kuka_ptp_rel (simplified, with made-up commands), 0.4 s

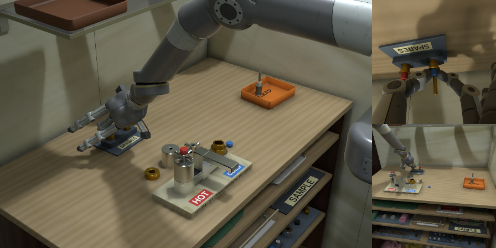R joints -12 78 -17 66 -52 -5 -7, 894 5 66, 65 -7 -76, 19 98 8, 8, tips 0 -16 175, 30 117 163, 0 16 177, -30 118 163. Torso joints 908. Camera -88 923 860, 53 -68 -51, -79 -61 0

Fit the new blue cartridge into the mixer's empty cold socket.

PTP_REL {A1 -1.71, A2 -4.64, A3 -1.49, A4 5.40, A5 1.33, A6 -0.07, A7 0.35}
GRIP(0.0)
SET_index({index_x 0.0, index_y -9.3, index_z 6.3})
SET_ring({ring_x 0.0, ring_y -9.1, ring_z 6.2})
